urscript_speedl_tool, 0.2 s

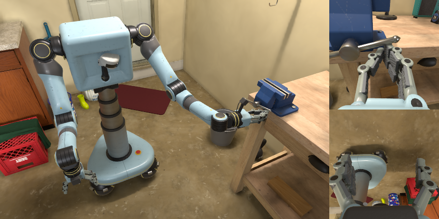R -371 853 516, -4 100 7, -91 -1 -41, 104. L 453 626 741, 96 0 26, 26 0 -96, 0. Camera 1539, 0 63 78, 100 1 0

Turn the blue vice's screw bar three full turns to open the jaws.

speedl(in_tool([-0.003, -0.003, 0.000, 0.00, 0.00, 0.00]), a=5) # right
rq_move(0) # right
speedl(in_tool([0.182, -0.069, -0.013, 0.00, 0.00, 0.00]), a=5) # left
rq_move(252) # left
